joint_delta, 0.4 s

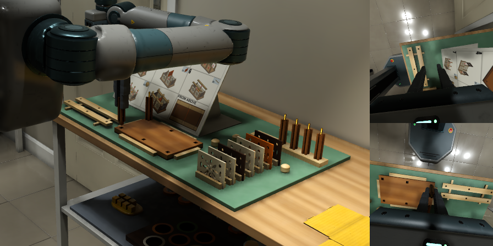R joints 86 9 -89 118 -93 92 -71, 423 55 106, 0 0 -100, 1 100 0, 15. L joints 96 53 -89 120 95 -93 -23, 518 265 166, 0 0 -100, 100 -1 0, 38. Torso joints 665. Camera -596 -1293 747, 64 67 -38, 74 -67 5

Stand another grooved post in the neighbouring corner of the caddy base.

R489500489498485494494485
